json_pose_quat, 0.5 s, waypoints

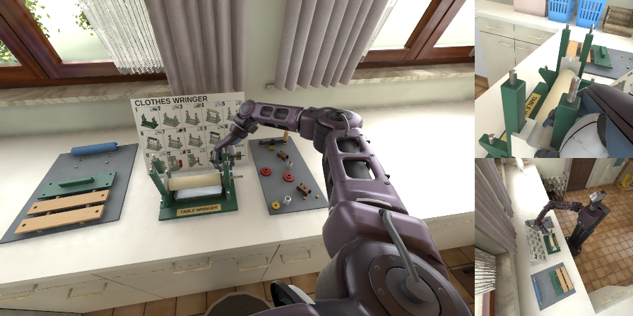R 476 -182 123, -49 20 -85, 37 93 0, 21, tips 13 23 104, 20 56 105, 6 57 105, -9 36 47, -18 35 43. Base. Head -28 46. Camera 122 -41 564, 61 -32 -72, -47 -88 0
{"arm": {"position": [0.476, -0.182, 0.123], "rotation": [0.271, -0.181, -0.944, -0.052], "gripper": 0.021, "thumb": [0.013, 0.023, 0.104], "index": [0.020, 0.056, 0.105], "middle": [0.006, 0.057, 0.105], "ring": [-0.009, 0.036, 0.047], "little": [-0.018, 0.035, 0.043]}, "base": [0.000, 0.000, 0.000], "head": [-0.487, 0.803]}

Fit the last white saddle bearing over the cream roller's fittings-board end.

{"arm": {"position": [0.477, -0.182, 0.123], "rotation": [0.270, -0.182, -0.944, -0.051], "gripper": 0.026, "thumb": [0.013, 0.020, 0.104], "index": [0.020, 0.060, 0.105], "middle": [0.005, 0.060, 0.105]}}
